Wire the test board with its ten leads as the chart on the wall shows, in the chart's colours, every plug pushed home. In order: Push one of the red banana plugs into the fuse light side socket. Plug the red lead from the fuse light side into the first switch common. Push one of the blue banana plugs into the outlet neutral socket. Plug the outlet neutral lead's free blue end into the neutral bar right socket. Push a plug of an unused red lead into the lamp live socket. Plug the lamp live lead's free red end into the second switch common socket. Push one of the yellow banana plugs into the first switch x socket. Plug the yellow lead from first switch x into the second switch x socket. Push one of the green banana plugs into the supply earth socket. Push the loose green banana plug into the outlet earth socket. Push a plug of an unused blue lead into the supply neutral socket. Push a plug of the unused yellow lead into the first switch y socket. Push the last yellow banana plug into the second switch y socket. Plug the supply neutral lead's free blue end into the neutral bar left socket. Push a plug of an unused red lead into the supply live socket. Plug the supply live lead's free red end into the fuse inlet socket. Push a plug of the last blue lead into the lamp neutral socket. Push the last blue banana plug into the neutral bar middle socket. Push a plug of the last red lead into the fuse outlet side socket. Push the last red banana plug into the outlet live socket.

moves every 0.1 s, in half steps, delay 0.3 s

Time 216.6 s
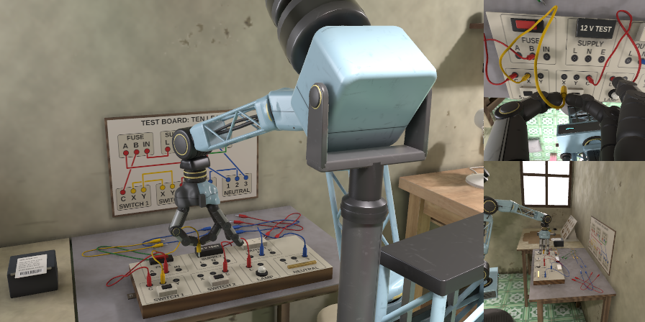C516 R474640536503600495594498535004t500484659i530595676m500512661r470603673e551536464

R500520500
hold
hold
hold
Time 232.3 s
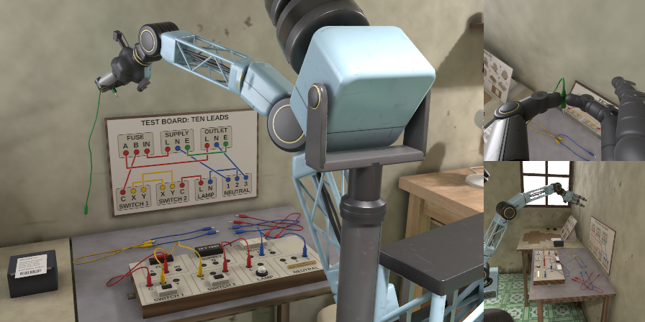C516 R407539598437550560562486577004t500484658i530595677m500511661r470594676e533546487

hold
hold
hold
hold
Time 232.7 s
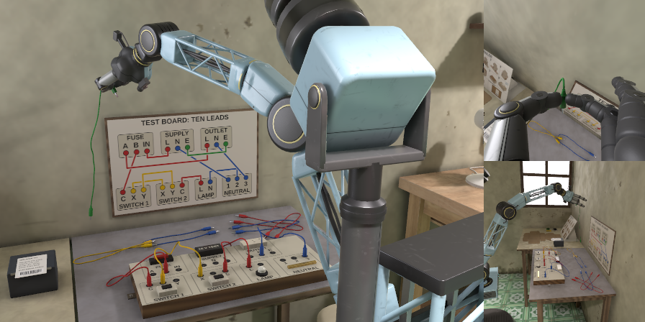C516 R407539598437550560562486577004t500484658i530595677m500511661r470594676e533546487

hold
hold
hold
hold
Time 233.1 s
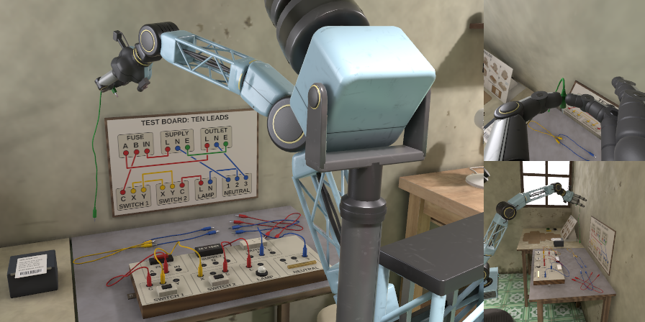C516 R407539598437550560562486577004t500484658i530595677m500512661r470594676e533546487

hold
hold
hold
hold
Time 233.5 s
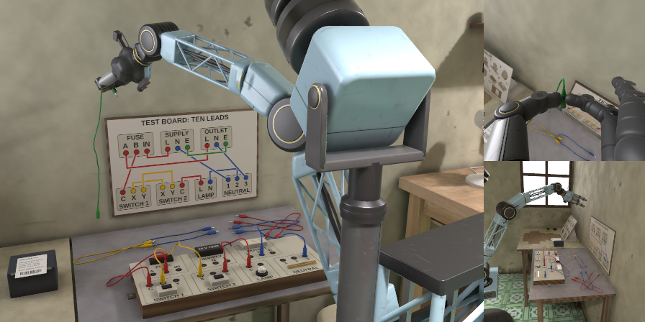C516 R407539598437550560562486577004t500484658i530595677m500512661r470594676e533546487

hold
hold
hold
hold
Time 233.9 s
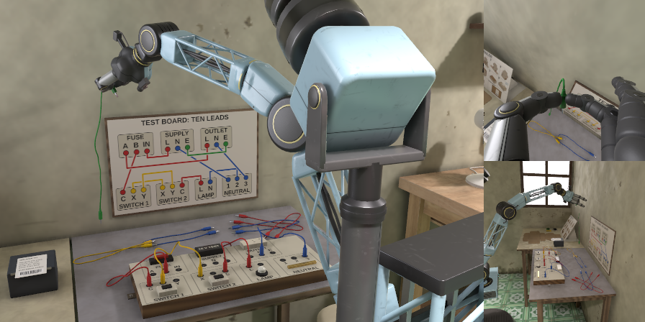C516 R407539598437550560562486577004t500484658i530595677m500512661r470594676e533546487

hold
hold
hold
hold
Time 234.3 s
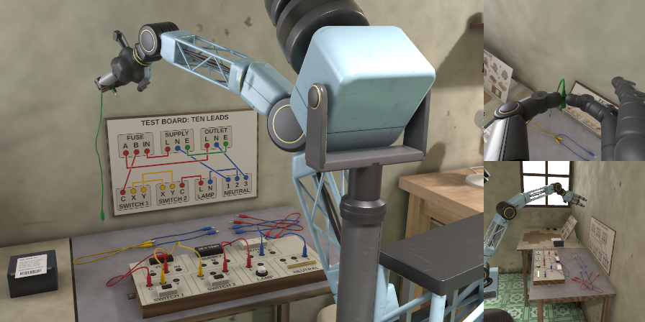C516 R407539598437550560562486577004t500484658i530595677m500512661r470594676e533546487

hold
hold
hold
hold
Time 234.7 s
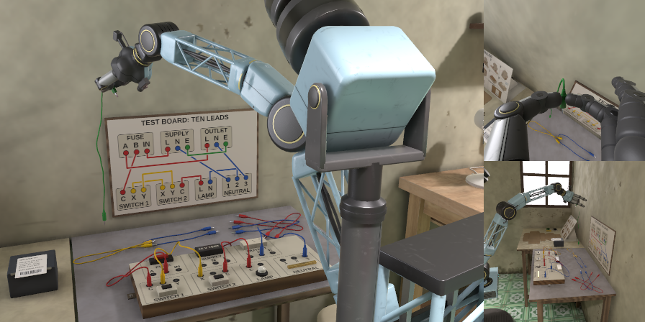C516 R407539598437550560562486577004t500484658i530595677m500512661r470594676e533546487

hold
hold
hold
hold
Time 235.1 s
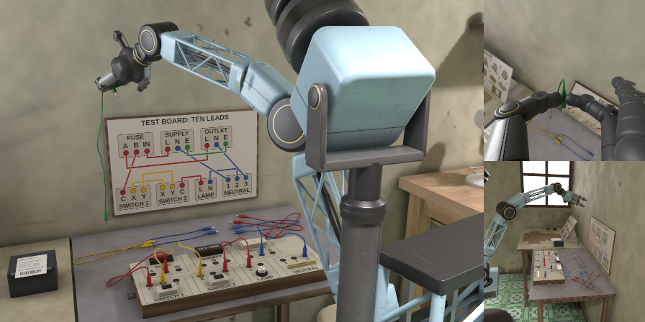C516 R407539598437550560562486577004t500484658i530595677m500512661r470594676e533546487

hold
hold
hold
hold
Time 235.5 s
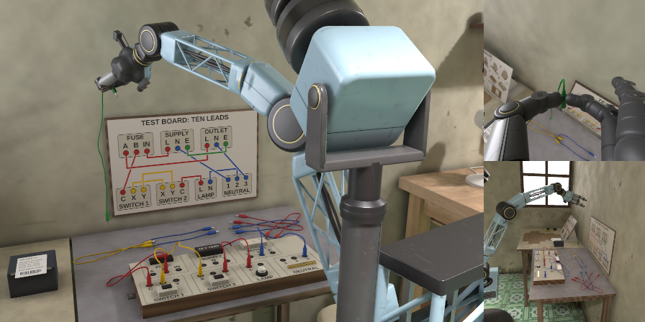C516 R407539598437550560562486577004t500484658i530595677m500512661r470594676e533546487

hold
hold
hold
R520502489494502497500
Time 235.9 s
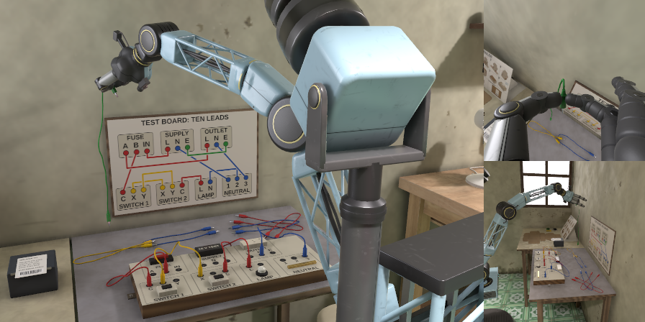C516 R407539598437550560562486577004t500484658i530595677m500512661r470594676e533546487

R540506478490506496500
R565506463485508495500
R573510455480510494500t500506496m500490494
R578516457478510491500t500507496m500489494
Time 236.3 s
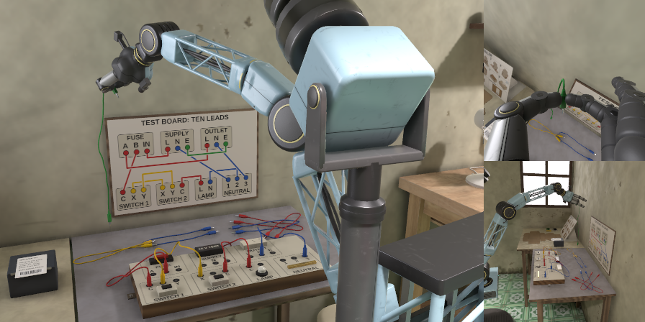C516 R409540597439552559563487577004t500484658i530595677m500512661r470594676e534546487

R576522461478510488500t500508496m500487493
R569534473476508484500t500509495m500486492
R561544483475508480500t500510494m500485491
R554552493474506478500
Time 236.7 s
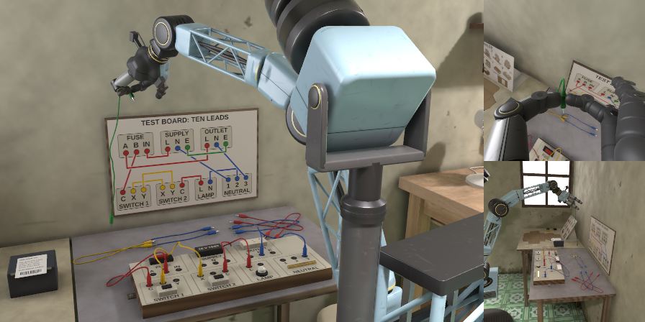C516 R426543587446563556568494573004t500484658i530595677m500511661r470594676e544540476

R551556496474506478500
R551558496475506477500
R551564496474508475500
R551572496472510477500
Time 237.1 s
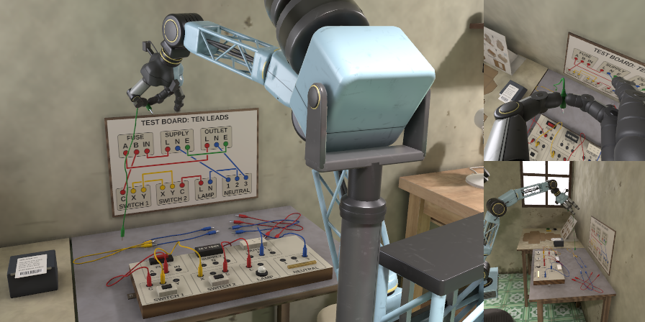C516 R438553584457577546571498570004t500484658i530595677m500511661r470594676e545540477

R551580498471512475500
R551588496471512475500
R550592497470512474500
R551594496468512475500
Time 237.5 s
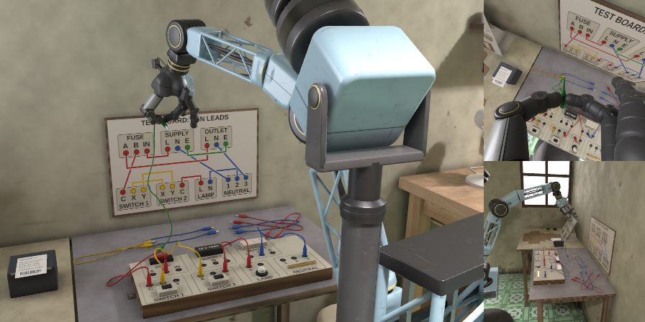C516 R448567583472590534575499566004t500484658i530595677m500511661r470594676e543541480

R550594497468512475500
R545592496471512478500
R536586494476514481500e491516534
R507572490493514490500
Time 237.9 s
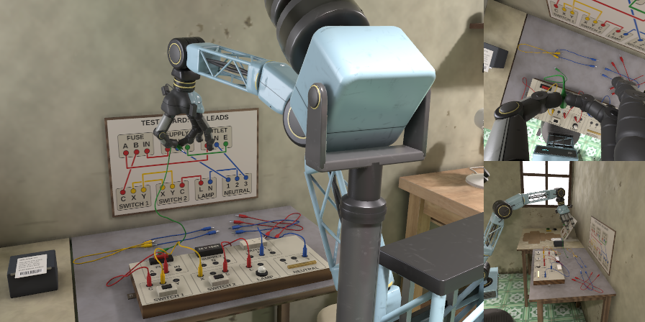C516 R457583582487597518580500560004t500484658i530595677m500511661r470594676e542543485

R479562487511512497500
R455560479528510504500
R447570482535510505500
R445576483539508507500
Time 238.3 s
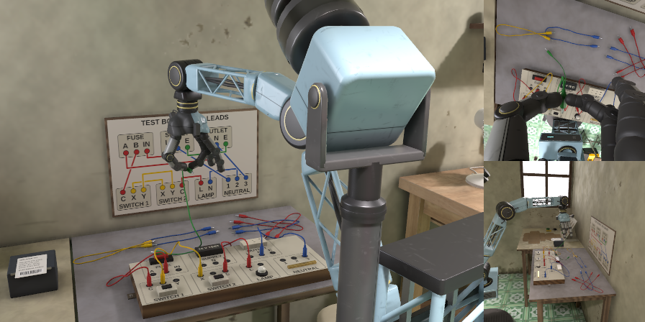C516 R462599580497600508585498552004t500484658i530595677m500511661r470595676e540545489

R445578483542506507500
R447578482542506507500
R447578482541506505500
R448580483540504504500
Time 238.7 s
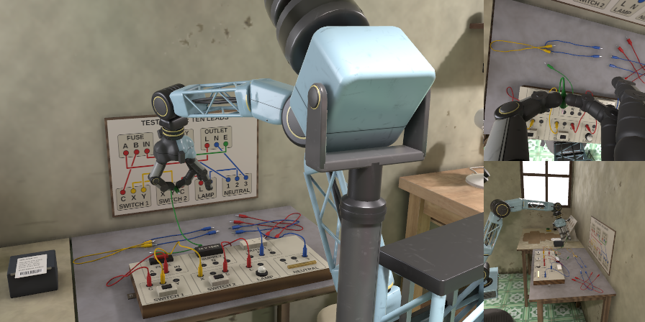C516 R452614578496595531589489545004t500484658i530595677m500511661r470595676e540542480

R450580482535502502500
R452580482528500504500
R459580486523500503500
R471572489516500502500e462514509
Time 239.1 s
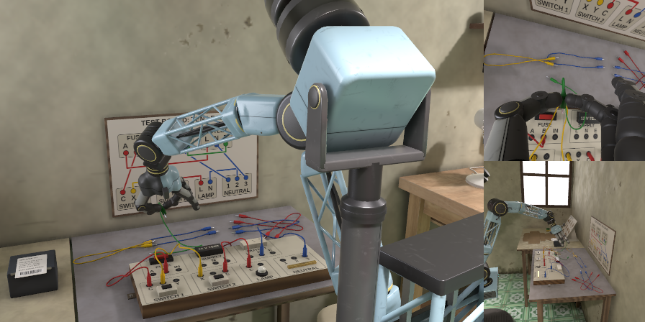C516 R443629575496583555590480538004t500484658i530595677m500511661r470595676e537541473

R480564494508500500500
R492554497t500508495m500487492
R497550500t500505497i500499500m500491495r500499501
R500540500501500501500m500493496
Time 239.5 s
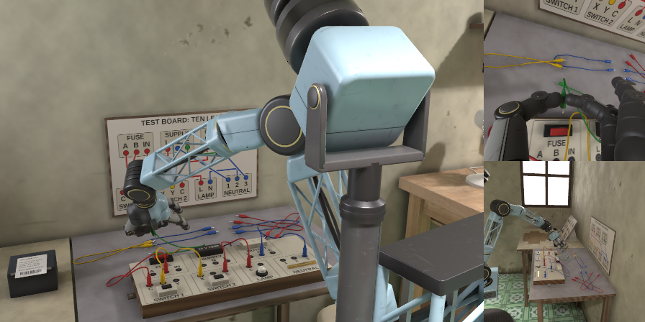C516 R435644573495575566591476534004t500484658i530595677m500511661r470595676e528543473

R501530499
R500518497
Ri500501500
R501500501
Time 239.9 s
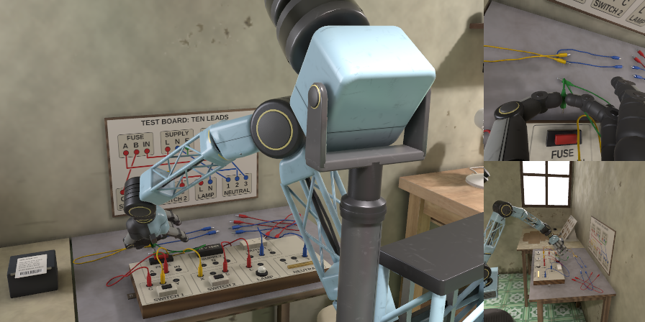C516 R435653573495574567591476534004t500484658i530594677m500512661r470594677e524545475

hold
hold
R502506493t500504498m500494497r500501499
R503512489t500503498i500503498r500504498
R505514485503498500500i500506497m500495497r500507497
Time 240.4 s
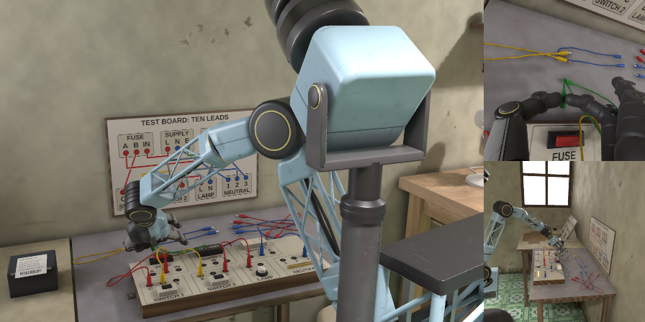C516 R435655573495574567591476534004t500484658i530595677m500512661r470594677e523546475

R506514486i500508496r500508496
R506512486t500502499i500508496m500496498r500508496
R505508487499502501500i500507496r500508496
R503500489489504497500t500502498i500506496r500506496
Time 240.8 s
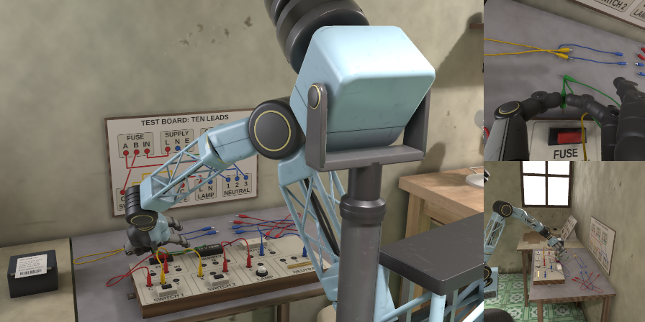C516 R436657571494573568591475534004t500484658i530600674m500512661r470600674e523545474

R500492492478506491500i500505497r500504497
R499490496472508488500
R500490497469508488500
R502490496469508488500t500503498
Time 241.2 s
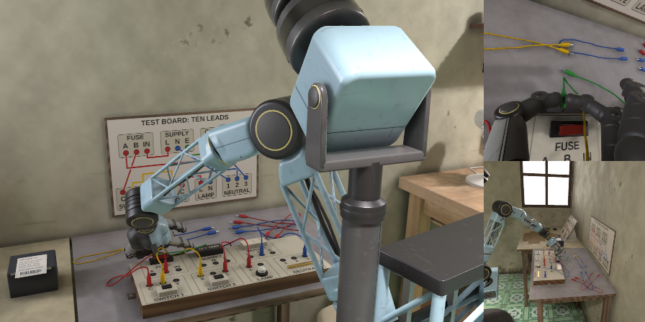C516 R436658568498578563591476534005t500484658i530608669m500511661r470608669e524545475

R500492497469508488500i500498501m500495497r500498501
R499494496469508488500t500504498i500496502r500496502
R500494497469508488500i500494503m500494497r500495503
R502496496468508489500i500494503r500495503
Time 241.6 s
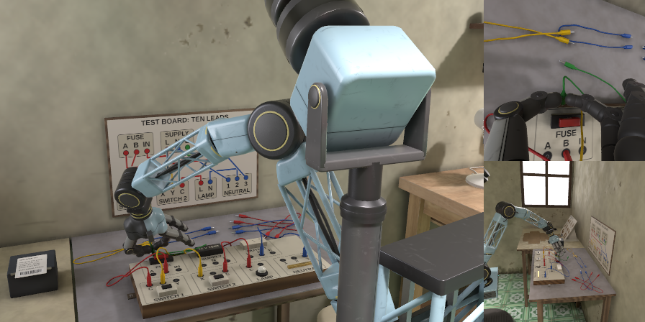C516 R436656567507589546591475534005t500484658i530609669m500512661r470609669e522548482

R502494496468508489500i500495503r500496503
R502494496469508488500r500496502
R502496496469508488500
R502498496469508488500e477540552
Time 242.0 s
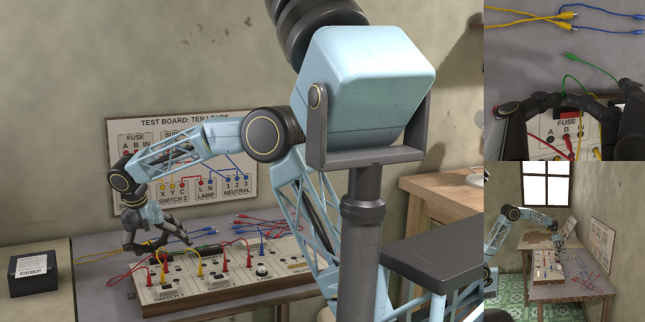C516 R437655565516595525591476534005t500484658i530602672m500511661r470603672e519553490

R503498497469508488500
R504500496469508488500
R503500494472508488500
R504500499482506492500
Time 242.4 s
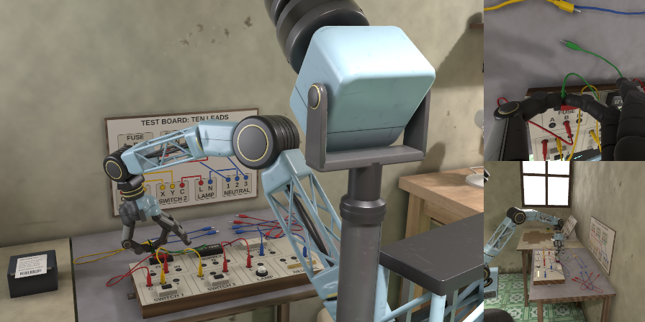C516 R437654564523597507591476534004t500484658i530601673m500511661r470600673e515558497

hold
Rt500503498m500495497
Rt500502499i500503498m500496498r500504498
Ri500506497r500506497
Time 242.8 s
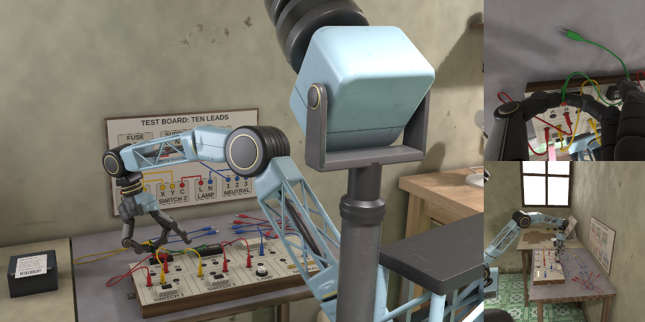C516 R437654563529595491591476534004t500484658i530601673m500511661r470600673e511566505

Ri500507496r500507496
Ri500506497r500506497
hold
Rt500504498i500503498m500494496r500503498
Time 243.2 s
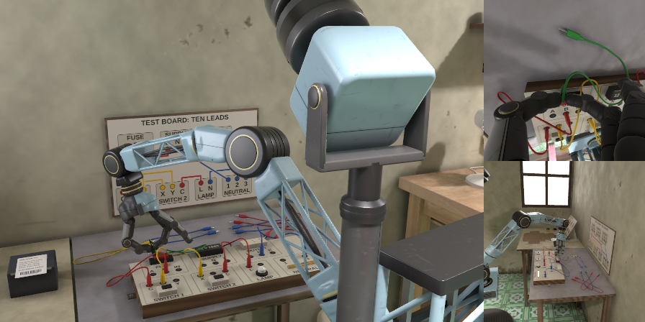C516 R438654563529595491591476534004t500484658i530606671m500511661r470605671e511566505

Rt500506497i500498501m500491495r500498501
R499496501t500507496i500495503m500489493r500493504
R500490503i500492505r500492505
R498480504i500492505m500488493r500492505
R500464506i500494503r500492504
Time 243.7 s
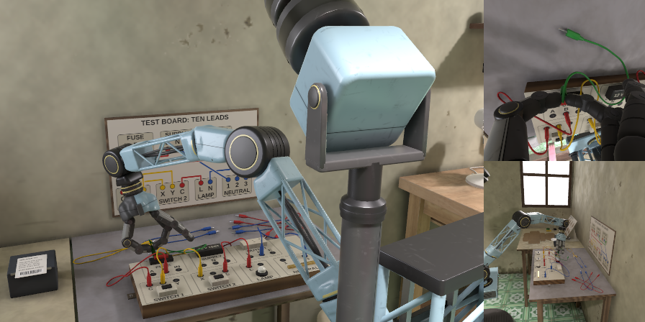C516 R438654563529595491591476534004t500484658i530609669m500511661r470609669e511566505

R500446506i500496502
R503428503
R514424500t500508496i500496501r500498501
R538434497500500503500i500497501
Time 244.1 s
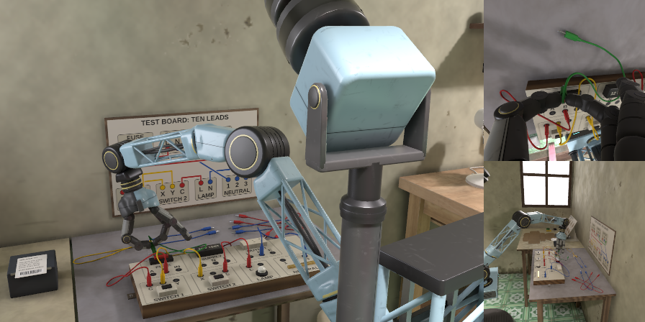C516 R437649564529595491591476534004t500484658i530600674m500511661r470598675e511566504

R564452495501498507500t500510495i500497501m500485491
R584470492503498511500t500508496i500498501m500488493r500498501e586438465
R592484490501498513500m500487492r500499500
R596494491501500513500t500509494i500499500m500485490
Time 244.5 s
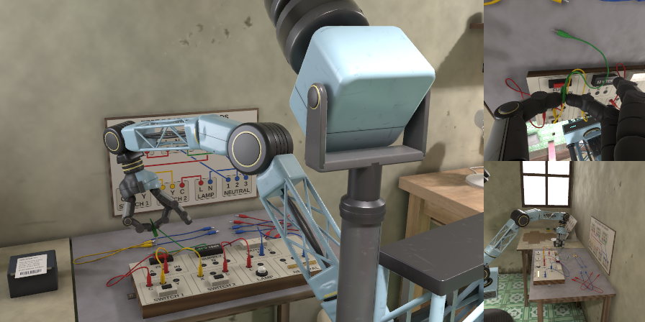C516 R440637564528596491591477534004t500484658i530596676m500511661r470595676e514562502

R598496490502500514500t500511493m500482489
R598498490502500514500t500512492m500480487
R598498490502500514500t500514491i500501500m500478485
R594500491502500514500t500515490m500476483
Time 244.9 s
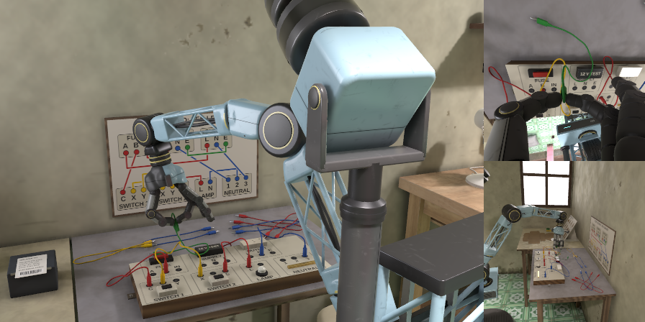C516 R458633562520598492592484535004t500484659i530594676m500511661r470594676e531550493

R594504491503498511500
R589514492501500510500t500516490m500476484
R575524492501500507500
R551534496501500504500
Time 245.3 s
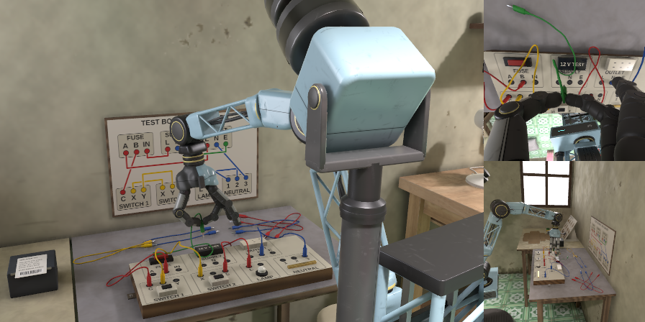C516 R476633559510599495594493534004t500484659i530595676m500511661r470594676e546541480

R527540496
R510546499i500499500m500476484
R503544500t500512493i500498501m500481489r500498501
R500538500t500508495i500497501m500486492r500497502
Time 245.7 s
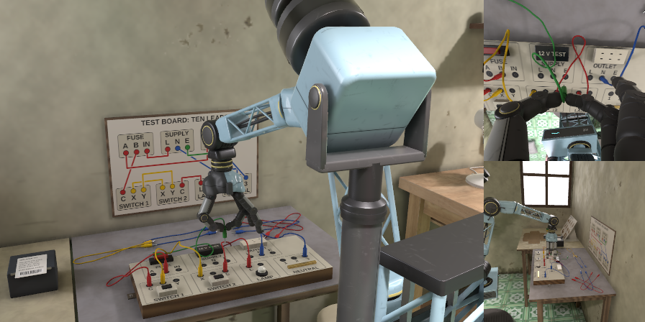C516 R491637558504600496594498535004t500484659i530595676m500512661r470594676e554537471

R500528500i500499501m500487492r500499501
hold
Ri500501500r500501499
hold
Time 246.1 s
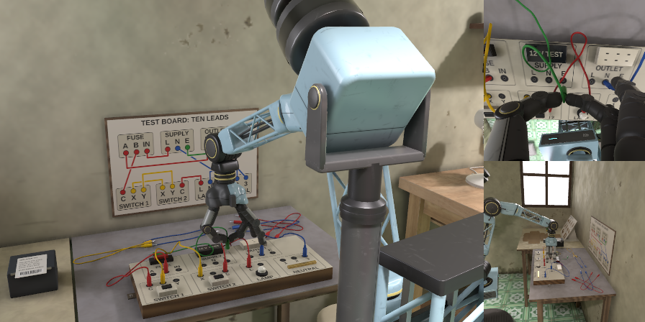C516 R493647558504600496594498535004t500484659i530593677m500512661r470592677e553538474

hold
R501504504501500501500
R504508507
R505510509503500500500
R504510507503500500500
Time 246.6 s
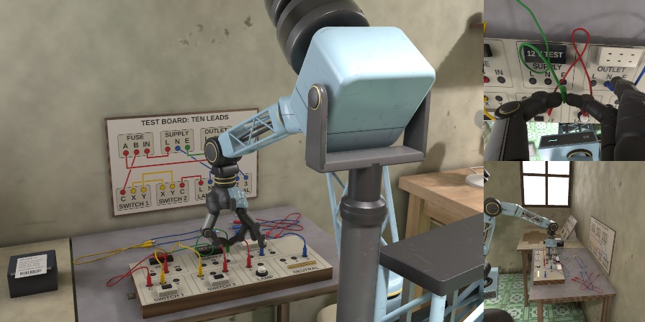C516 R493648558504600496594498535004t500484659i530593677m500512661r470593677e553538474

R501512504
R503512503
R501510501
R500508500
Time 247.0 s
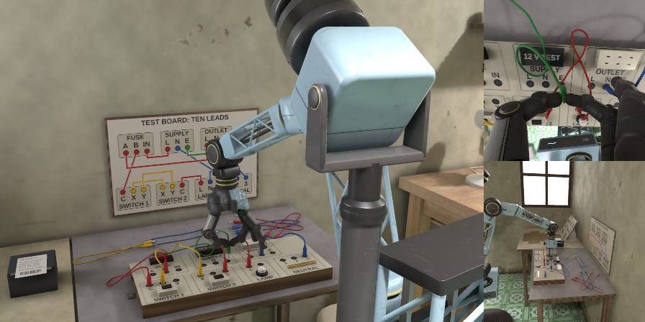C516 R493650559504600497594498535004t500484659i530593677m500512661r470593677e553538474

Rt500509495i500501499m500485492r500501500
Rt500510494m500483490
Rt500512493m500481488
Rt500513492m500479487
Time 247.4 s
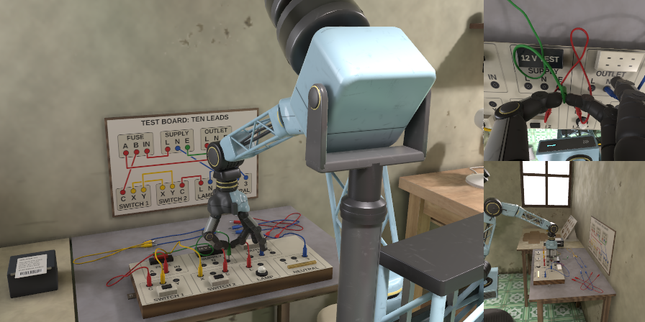C516 R493651560503600498594498535004t500484659i530593677m500512661r470593677e553538475

Rt500515491m500477485
R499504499t500516490m500475483
R494502497
R489500497
R483500494
R480502494t500515491m500477485
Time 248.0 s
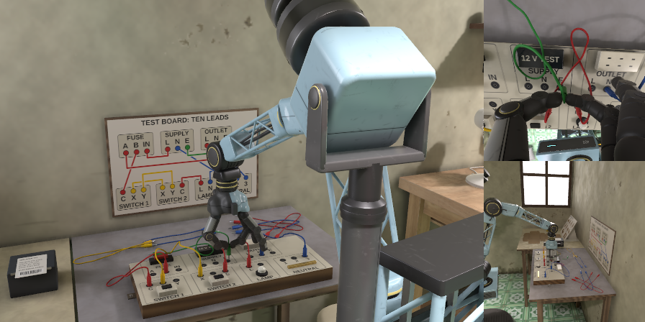C516 R493651559503600498594498535004t500484659i530594676m500512661r470594676e553538475

R480500494t500511493i500498501m500482489r500498501
R485498495t500509495i500497501m500485492r500497501
R494492497t500510493i500499501m500483490r500499500
R504490499t500508495m500487492
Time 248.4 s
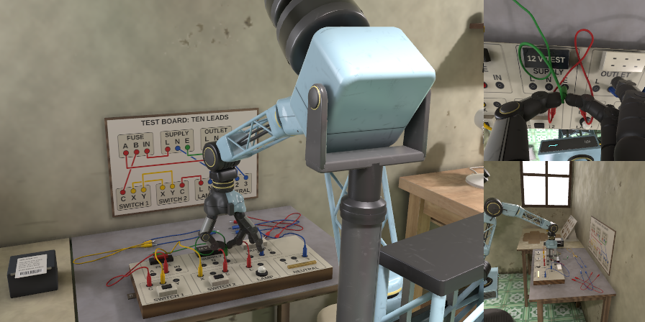C516 R491651559503600498594498535004t500484659i530594676m500512661r470594676e552538475

R513490499i500501500
R516496499r500501500
R518498499i500501499r500501500
R514500500
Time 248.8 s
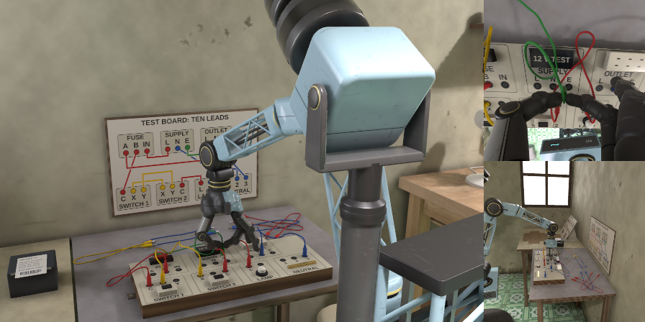C516 R489650558503600498594498535004t500484659i530593677m500512661r470593677e552538474

R507500499
hold
hold
R501504499
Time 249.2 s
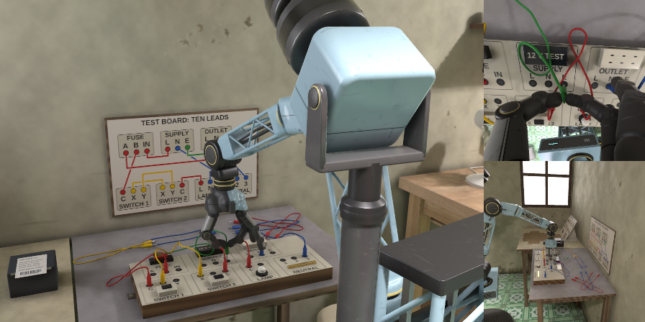C516 R492650558503600498594498535004t500484659i530594676m500512661r470594677e553538473

R501506499500500503500
R501508499
R501508499
R500510500
R500510500
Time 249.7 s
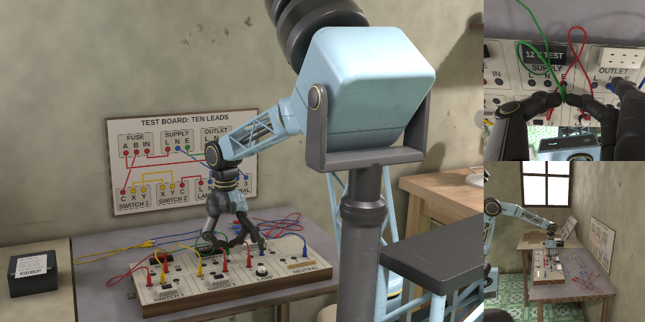C516 R492650557503600498594498535004t500484659i530594676m500512661r470594677e553538473

R500508500
R500506500
R500506500t500510494m500484491r500501500
Rt500511493m500482489
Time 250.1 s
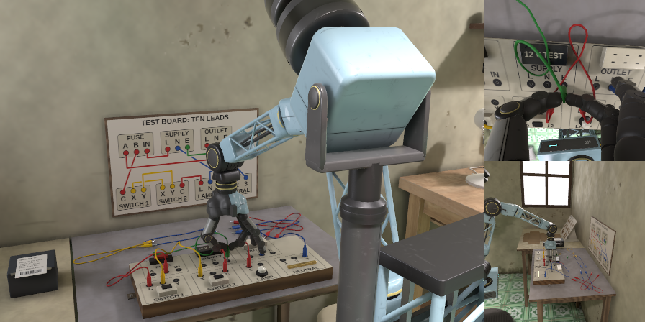C516 R492652557502600498594499535004t500484659i530594676m500512661r470594677e553538473

Rt500513492m500480487
Rt500514491m500478485
Rt500515491m500476484
Rt500516490m500475483
R501508499
R501512499
R500516500
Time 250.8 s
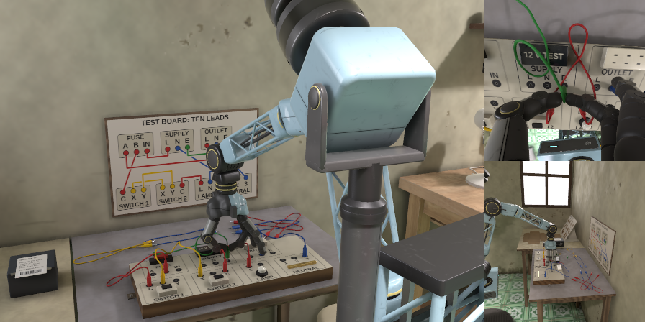C516 R492653557502600498594499535004t500485659i530594676m500512661r470595677e553538474

R500516500
R500516500
R501518499
R501520499
